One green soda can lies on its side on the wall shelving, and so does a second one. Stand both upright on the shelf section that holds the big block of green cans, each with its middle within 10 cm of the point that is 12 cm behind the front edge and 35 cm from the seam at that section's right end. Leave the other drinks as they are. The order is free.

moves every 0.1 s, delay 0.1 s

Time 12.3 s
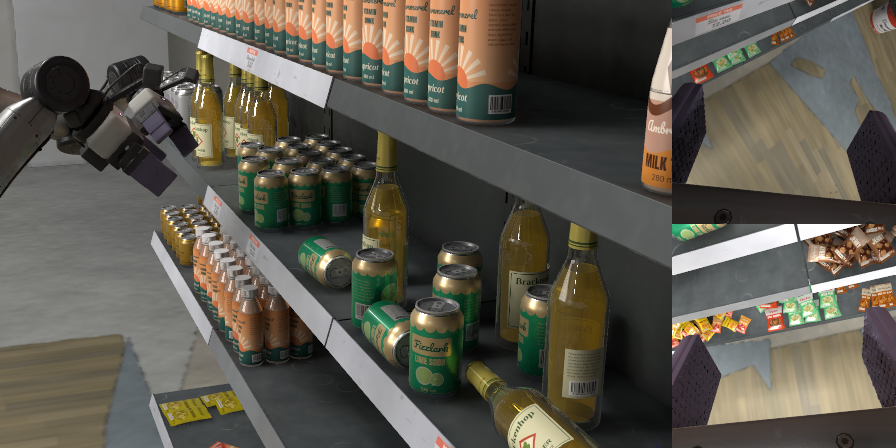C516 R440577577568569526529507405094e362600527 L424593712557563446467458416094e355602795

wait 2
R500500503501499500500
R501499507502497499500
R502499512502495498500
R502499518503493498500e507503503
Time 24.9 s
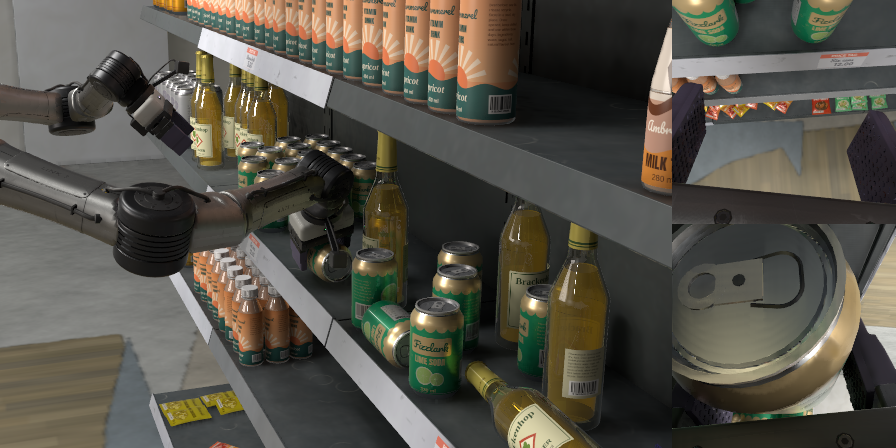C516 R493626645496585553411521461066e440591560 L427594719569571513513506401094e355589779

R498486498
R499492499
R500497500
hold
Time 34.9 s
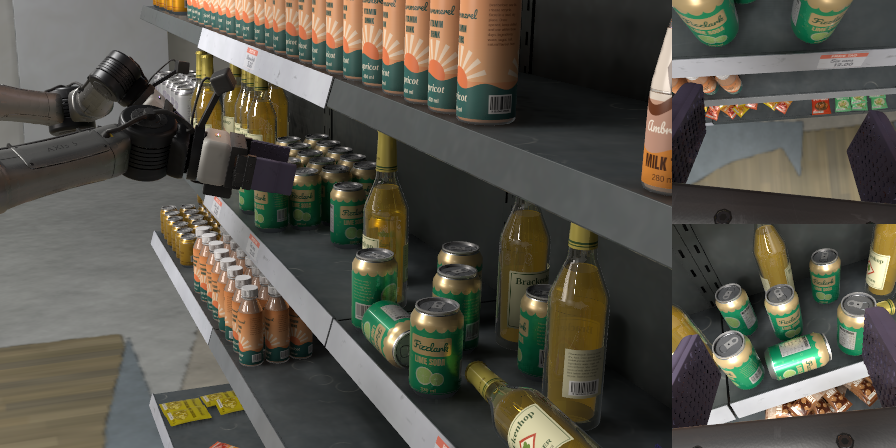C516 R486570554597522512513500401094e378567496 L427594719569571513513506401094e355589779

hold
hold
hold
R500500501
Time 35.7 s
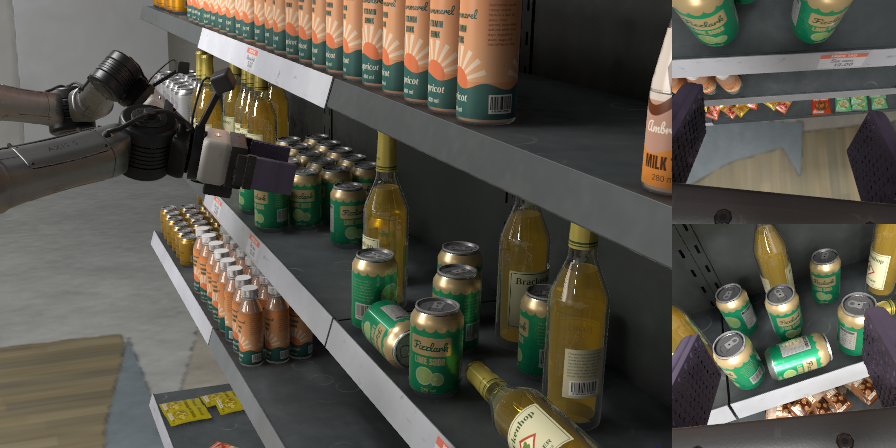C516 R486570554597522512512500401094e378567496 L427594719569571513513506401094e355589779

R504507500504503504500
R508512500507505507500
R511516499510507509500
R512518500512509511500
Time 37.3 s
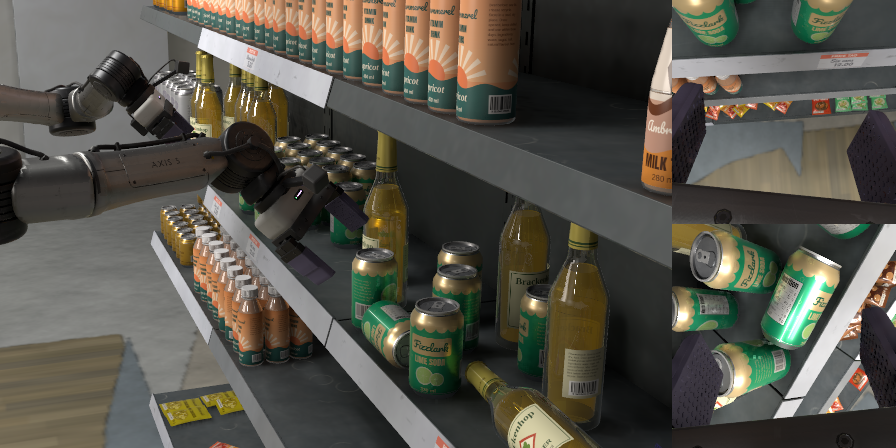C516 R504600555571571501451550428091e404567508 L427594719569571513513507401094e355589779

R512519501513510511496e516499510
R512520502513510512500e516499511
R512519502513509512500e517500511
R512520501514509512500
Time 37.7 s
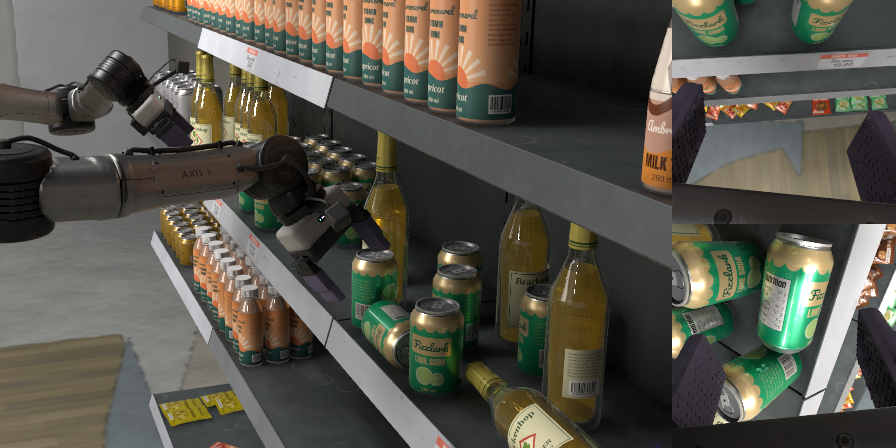C516 R509608556558581507434552446087e411567513 L427594719569571513513507401094e355589779

R512518502513510511500
R512518502512510511500
R511517502512508510500
R508513501509506508500
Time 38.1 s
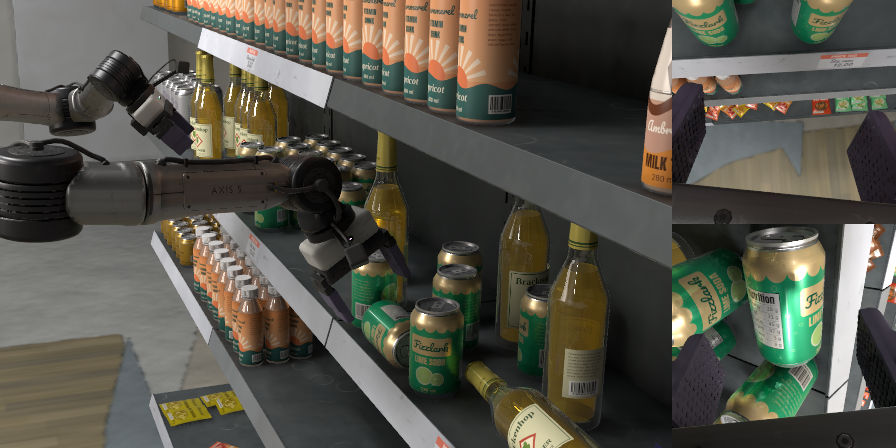C516 R514615556547587516420549465087e417569518 L427594719569571513513507401094e355589779

R505508501506504505500
hold
R501501500
R500500500500500500500
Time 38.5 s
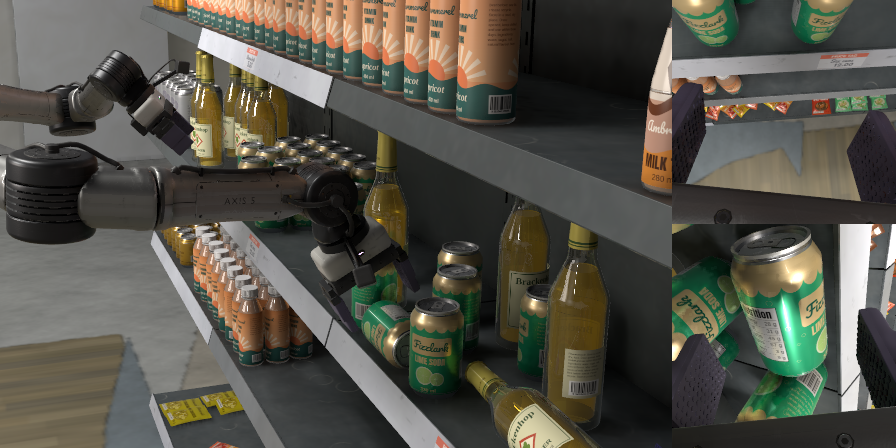C516 R516617557543588519417547471087e419570520 L427594719569571513513506401094e355589779

hold
R501501500
R503507501
R507513502
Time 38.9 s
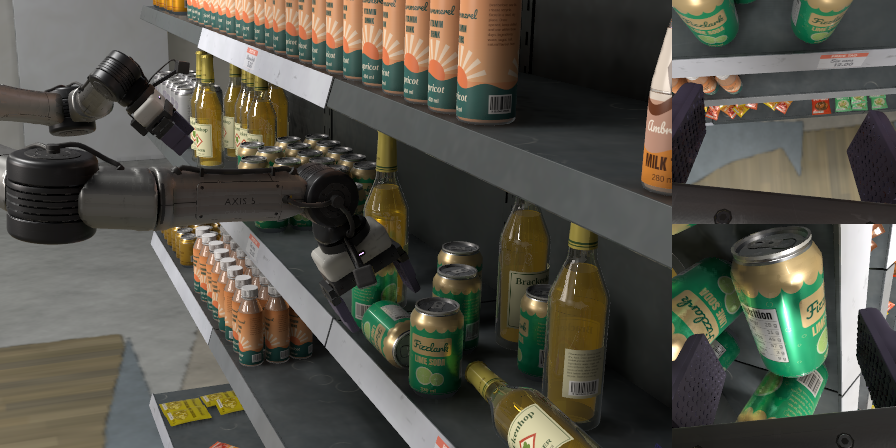C516 R516618557543588519417547471087e420570520 L427594719569571513513506401094e355589779

R511521503
R513525504
R512524504
R510518503
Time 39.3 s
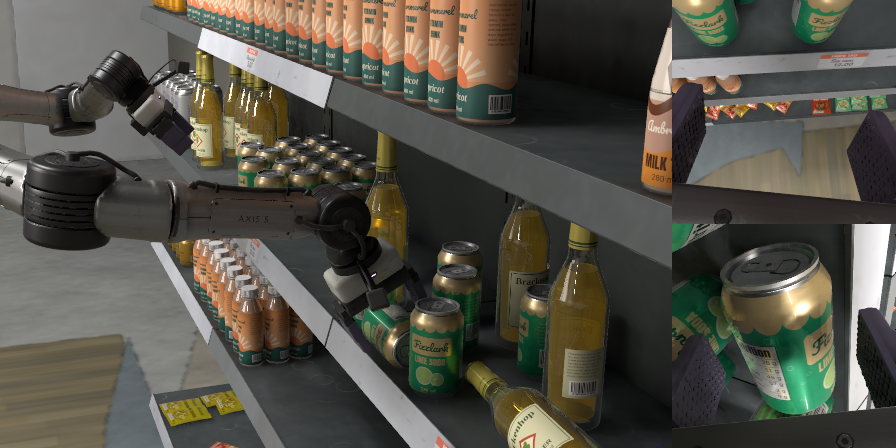C516 R521627558543588519417547471087e424574525 L427594719569571513513507401094e355589779

R507513501
R505508501
R502504501
hold
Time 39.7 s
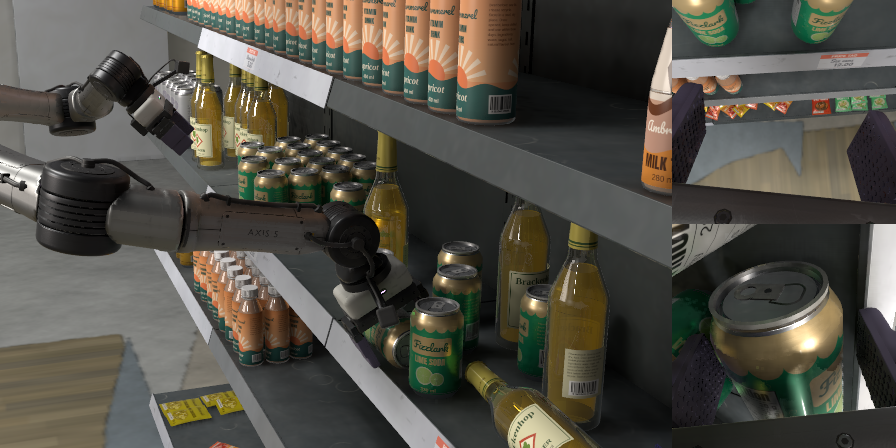C516 R523631559543588519417547471087e426576528 L427594719569571513513506401094e355589779

hold
R500501501500499500460
R500501501500499500460
R500501500500500500460
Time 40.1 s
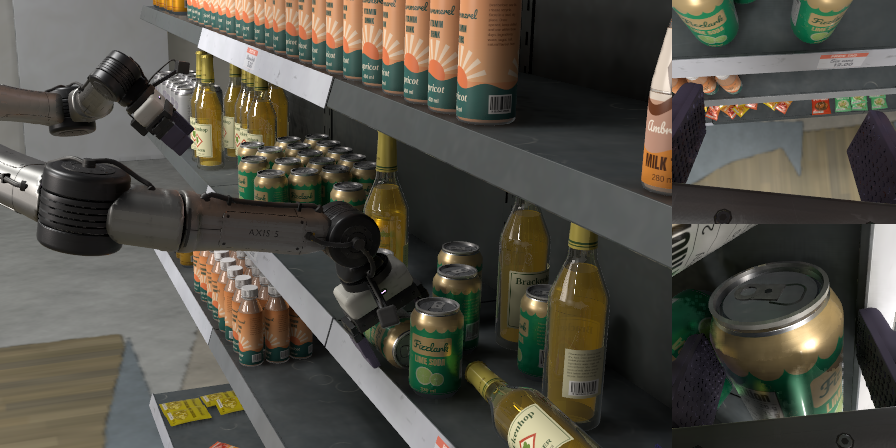C516 R523631559543589519417546470087e426576528 L427594719569571513513506401094e355589779

hold
hold
hold
hold
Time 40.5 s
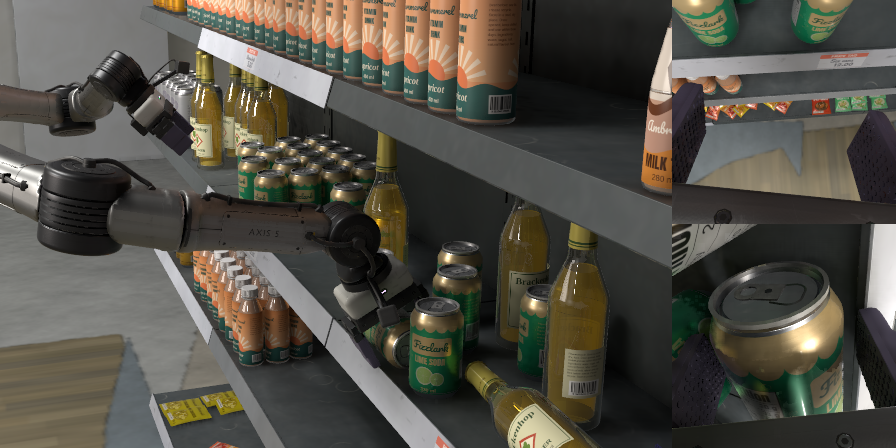C516 R523631559542589518416546470085e426576528 L427594719569571513513506401094e355589779

R501501501501500499460
R502500501501500499460
R502500501500500500460
R500500500500500500490
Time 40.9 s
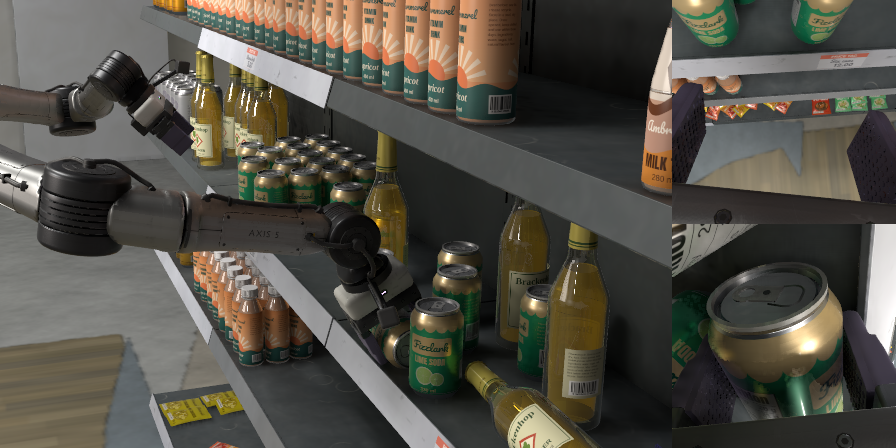C516 R523631559543589519416546471066e426576528 L427594719569571513513506401094e355589779

R498497500500499500490
R496492499500500499490e496493494
R494485498
R493481496
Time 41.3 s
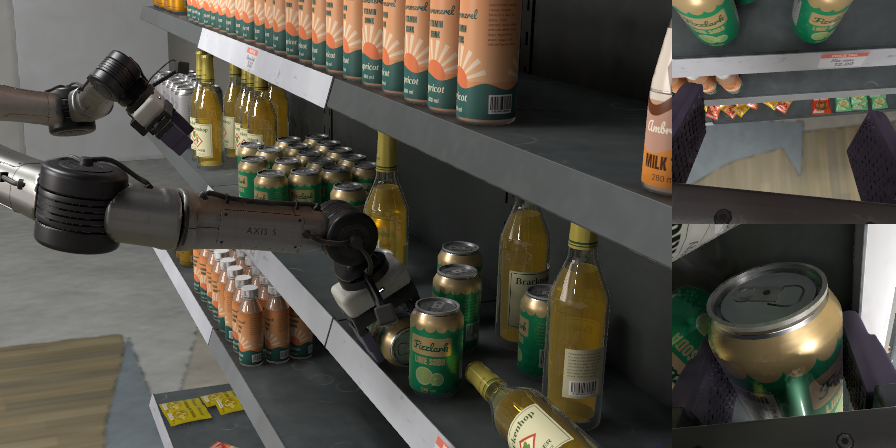C516 R521629559543588518417547470065e425574526 L427594720569571513513506401094e355589779

R492482496
R494487498
R497493499
hold
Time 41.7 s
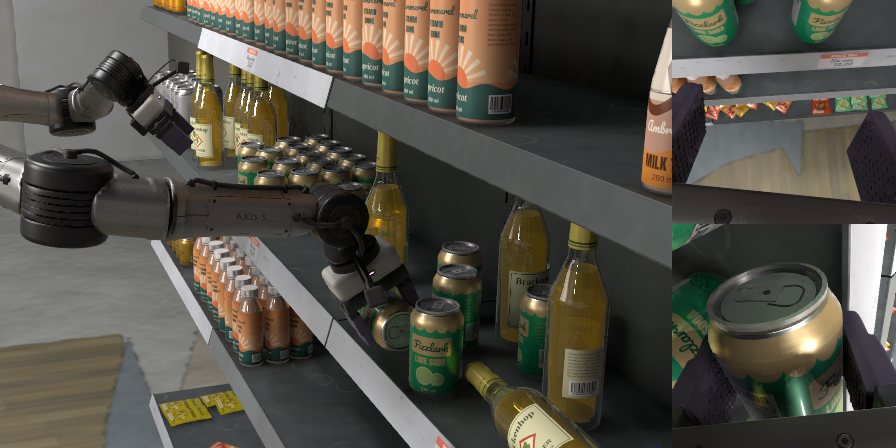C516 R519624557543588518417547470065e422572523 L427594719569571513513506401094e355589779

hold
hold
hold
hold
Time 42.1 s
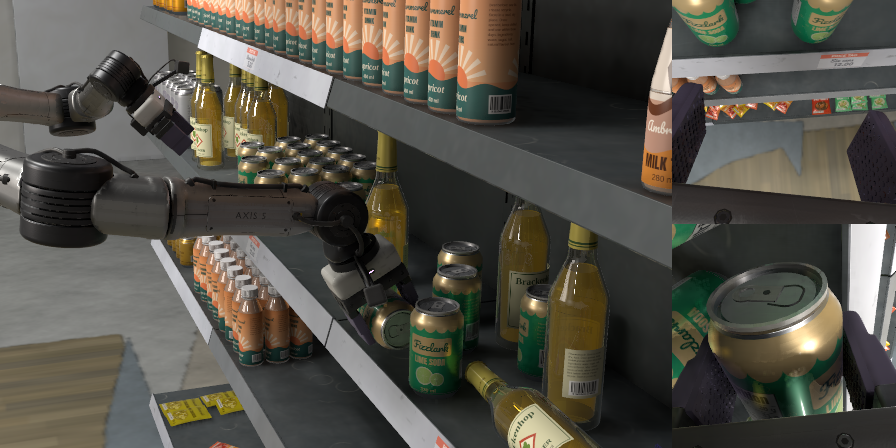C516 R519624558543588519417547471065e422572523 L427594719569571513513506401094e355589779

R501498499
hold
hold
hold
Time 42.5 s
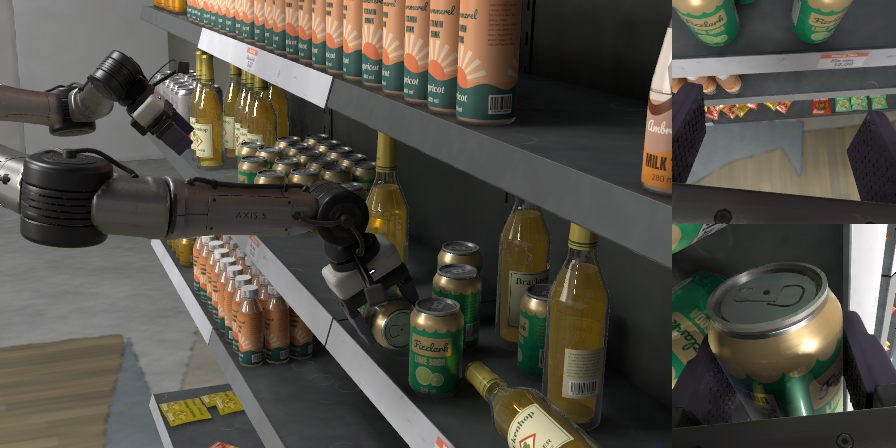C516 R519624557543588518417547471065e422572523 L427594719569571513513506401094e355589779

R493497497500499499500
R484496494499498498500
R470494488497497496500
R461492487496496495500
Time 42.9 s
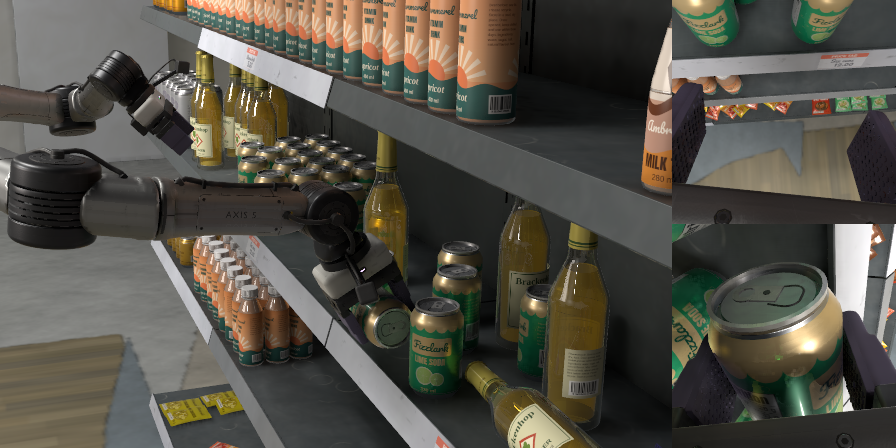C516 R513622555545587518419549467065e417571517 L427594719569571513513506401094e355589779

R457491491495495493500
R461491501494494492500
R471492520493492490500
R482493537491491488500
